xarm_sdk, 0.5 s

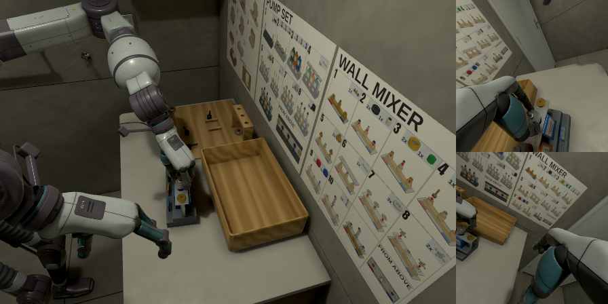R 613 -354 1210, 1 0 -100, 100 0 1, 119, tips 21 -14 152, 30 130 154, 6 130 154. L 700 -50 1037, 0 1 -100, -70 71 1, 13, tips 22 -34 153, 23 -82 155, 9 -55 80. Camera 765 -637 1711, 10 72 -69, 99 -11 2
right.set_servo_cartesian([612.9, -353.8, 1210.1, 179.7, -0.1, 90.1])
right.set_gripper_position(850)
right.move_thumb(21.3, -13.7, 151.9)
right.move_index(29.9, 129.7, 153.6)
right.move_middle(5.8, 130.3, 154.5)
left.set_servo_cartesian([700.4, -50.2, 1037.2, 179.4, 0.3, -135.3])
left.set_gripper_position(94)
left.move_thumb(22.4, -34.5, 153.4)
left.move_index(22.9, -81.5, 155.0)
left.move_middle(8.7, -54.6, 80.2)

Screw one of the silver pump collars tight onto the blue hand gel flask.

right.set_servo_cartesian([612.7, -353.9, 1210.1, 179.7, -0.1, 90.1])
right.move_thumb(21.2, -13.5, 151.9)
right.move_index(30.0, 129.5, 153.6)
right.move_middle(5.7, 130.2, 154.5)
left.set_servo_cartesian([701.3, -50.5, 1039.3, 179.7, -0.4, -117.9])
left.set_gripper_position(106)
left.move_thumb(22.6, -33.1, 153.4)
left.move_index(22.9, -82.6, 155.0)
left.move_middle(8.7, -55.2, 80.1)
